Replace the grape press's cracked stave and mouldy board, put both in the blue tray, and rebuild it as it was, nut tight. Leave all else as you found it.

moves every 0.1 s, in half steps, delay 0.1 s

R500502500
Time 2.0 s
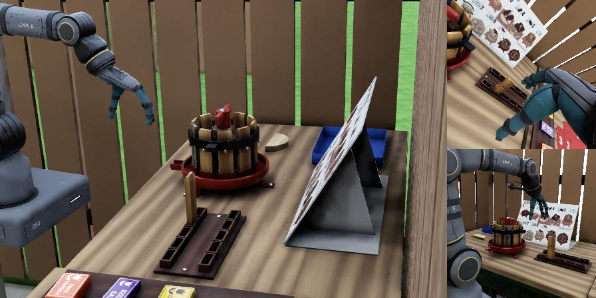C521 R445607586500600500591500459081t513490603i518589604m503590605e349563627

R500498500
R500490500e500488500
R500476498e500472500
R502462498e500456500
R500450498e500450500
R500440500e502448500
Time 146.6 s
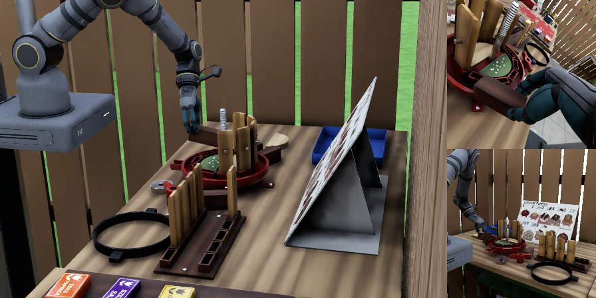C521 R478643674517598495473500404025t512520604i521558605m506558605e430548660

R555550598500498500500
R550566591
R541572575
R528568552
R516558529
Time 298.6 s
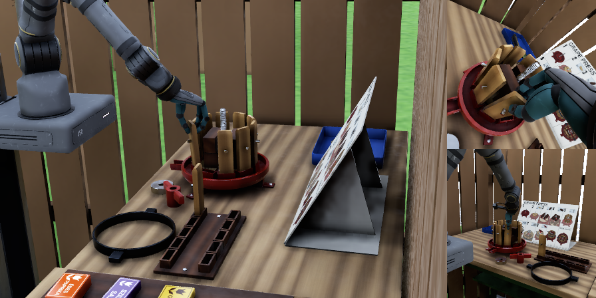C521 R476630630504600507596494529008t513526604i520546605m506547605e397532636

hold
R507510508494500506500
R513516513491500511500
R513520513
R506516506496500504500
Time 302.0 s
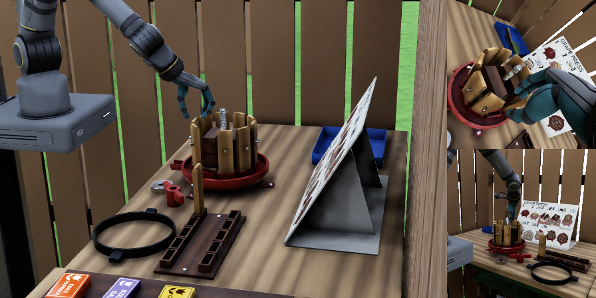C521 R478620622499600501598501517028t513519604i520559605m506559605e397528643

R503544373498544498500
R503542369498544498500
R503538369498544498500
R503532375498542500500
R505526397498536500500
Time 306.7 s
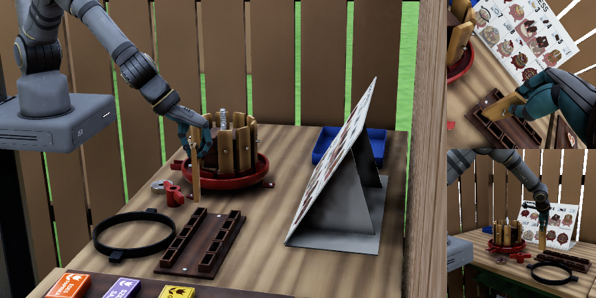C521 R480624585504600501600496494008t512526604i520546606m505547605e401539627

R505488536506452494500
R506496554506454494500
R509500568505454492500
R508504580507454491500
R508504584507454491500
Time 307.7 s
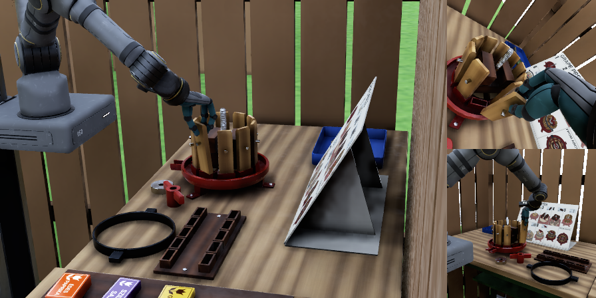C521 R482624611510598516580482557008t513526604i521545606m505547605e401545621

R501512520512454493500
R501510510510458495500
R500508506508462497500
R500506502506474500500
R500504500
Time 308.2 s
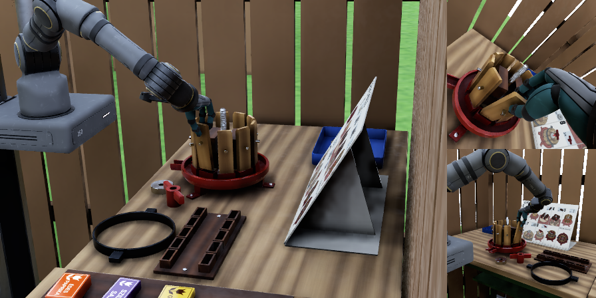C521 R482625615507596526557475578008t513526604i521545606m505547605e407554617

hold
hold
hold
R502504502502514502500
R506506504502524506500
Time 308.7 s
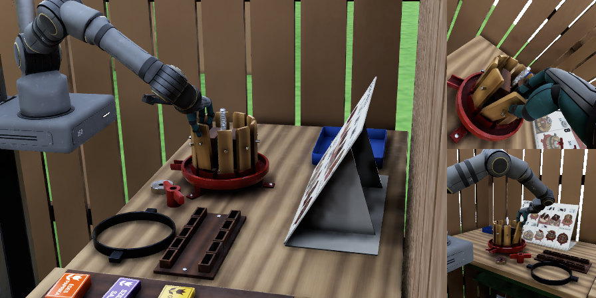C521 R482626616506596528558474577008t513526604i521545606m505547605e407555617

R504508504502522506500
R504508500
R502508494
R503508490498500500500
R504506498492500501500
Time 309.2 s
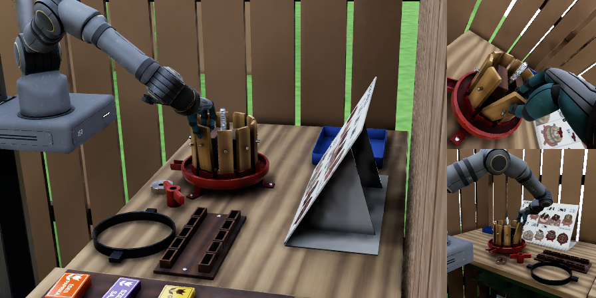C521 R483627615506596528564475572008t513526604i521545606m505547605e406554617

R507506514482500503500
R508510531470500506500e511454539
R509512541465500509500
R504510532472500506500
R501506518
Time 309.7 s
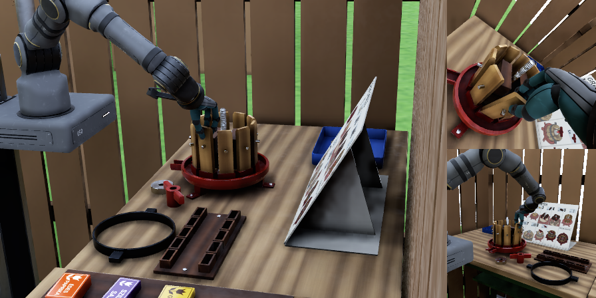C521 R485629620502600509565491576008t513525604i521545606m505547605e408546624

hold
hold
hold
R503508508494500500500
R503516516486500503500
R501520518
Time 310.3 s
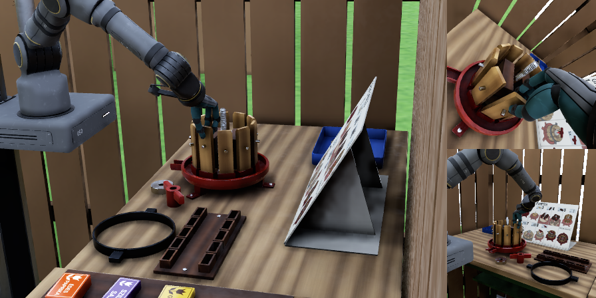C521 R485630621502600505565495576008t513525604i521545606m505547605e409545626

R501516510
R500512502498500500500
hold
hold
R500502500
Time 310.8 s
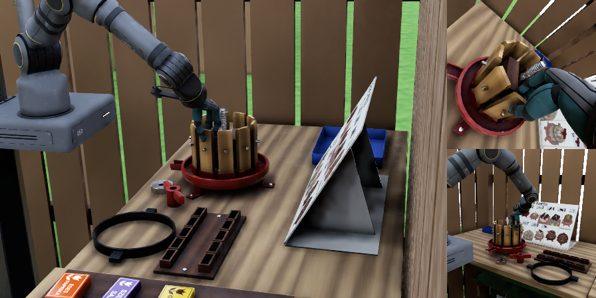C521 R485632623501600501565499576008t513525604i521545606m505547605e409544627

Rt503508498m500498499
Rt502506499i498495499
Rt501502500i499498500m500499500
Rt500499500i500500499m500501500
Rt500499500i500501499
Rt500499500i500502500m500502500
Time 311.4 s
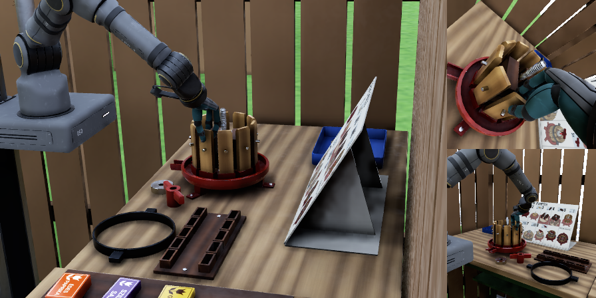C521 R485632623501600501565499576010t513524605i521545606m506548605e409544627

Rt500498500i500503500m500503500
Rt500495500i500507500m500508500
Rt500493500i500513500m500510500
Rt500496500i500511500
Rt500499500
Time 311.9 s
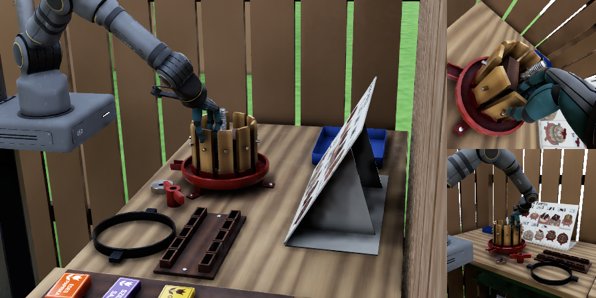C521 R485632623501600501565499576027t512518605i521557606m506558605e409544627

Rt500501500
hold
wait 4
R500498500
R500478500
R500452500
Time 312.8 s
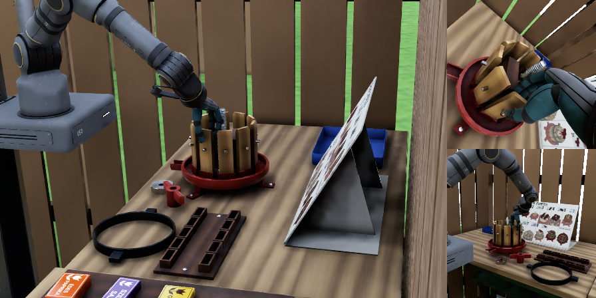C521 R485631623501600501565499576028t512519605i521560606m506559605e409544627

R498432496500498500500
R491430491498494500500
R474460474498488500500
R455498455496482500500
R435540438496476502500
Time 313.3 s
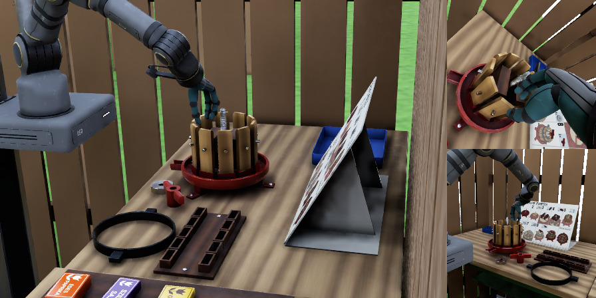C521 R481620619501600499560500580028t512519605i521560606m506559605e405540629

R427566431496474502500
R423584431496474502500
R425592433496474502500
R425596437494474504500
R427598439494474504500
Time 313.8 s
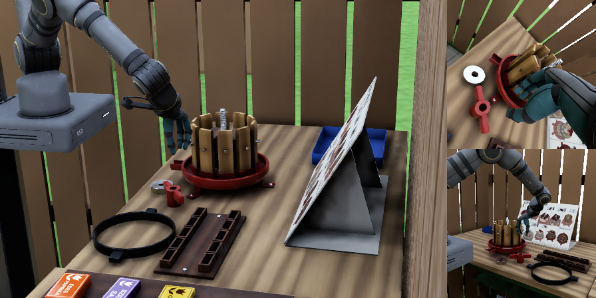C521 R465637604500600496543503590028t512519605i521560606m506559605e403548620

R432600443494474504500
R436600446494476504500
R449588458494478504500
R462570471494482502500
R481544483
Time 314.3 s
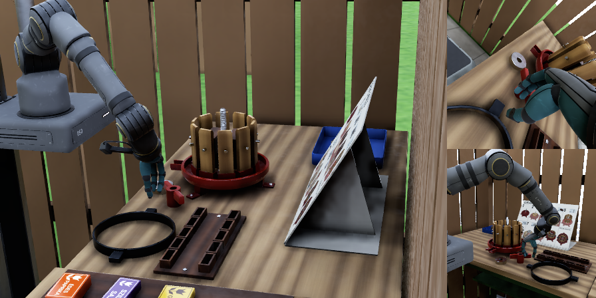C521 R452657593498600493526508596028t512519605i521560606m506559605e404560612

R491520493
hold
hold
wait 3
R500516500t500496500i499504500m500505500
R500530500500498500500t500495500i499505500
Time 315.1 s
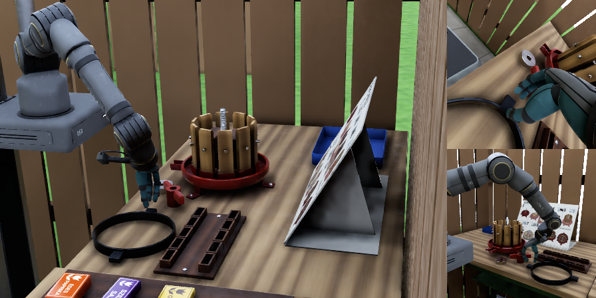C521 R450660592498600491524509597030t512518605i520561606m506560605e404562611

R500538500i500504500
R500536500
R500524500
hold
hold
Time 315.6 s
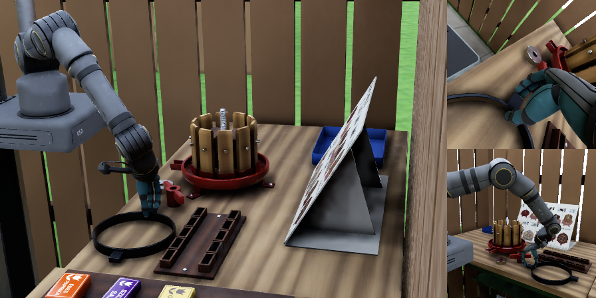C521 R450666592498600491523509597038t512514605i520564606m506564605e405566610

hold
Rt500505500i500497500m500497500
Rt500507500i500494500m500495500
Rt500507500m500495500
Rt500501500i500494500m500495500
Rt500503500i500498500m500499500
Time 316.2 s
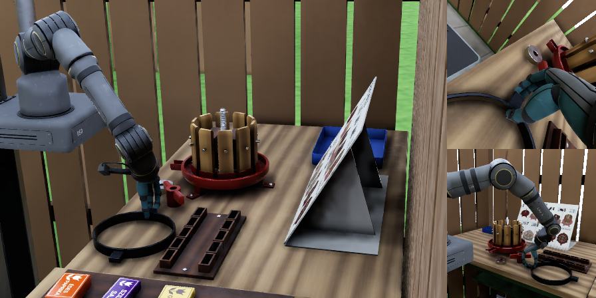C521 R450666592498600491523509597029t512517605i520559606m506560606e405566610

Rt502518495i499492498m499493497
Rt504533487i498485495m499486494
Rt505541479i497479492m499481491
Rt505540480
Ri497478492
Rm499481492
R500502500
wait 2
R500498502498500500500
R504480506488500503500
R509454515478500506500
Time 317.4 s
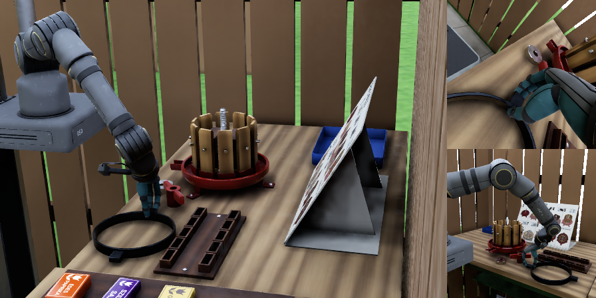C521 R450666592498600491523509597025t513521605i520559605m506559605e405565611

R520426531480500503500
R530408548
R538396559
R543396567
R545400571496502500500
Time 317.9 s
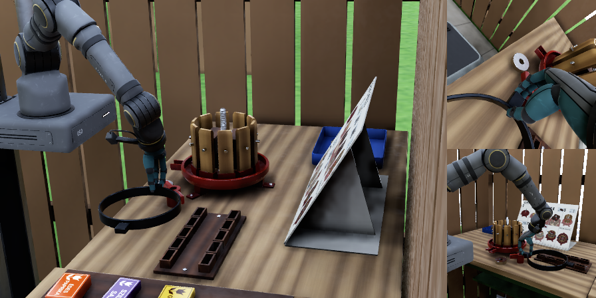C521 R456648601497598482523518596026t513520605i520558605m506558604e405548621

R547404573
R550408577
R552412579
R554416580
R558422584
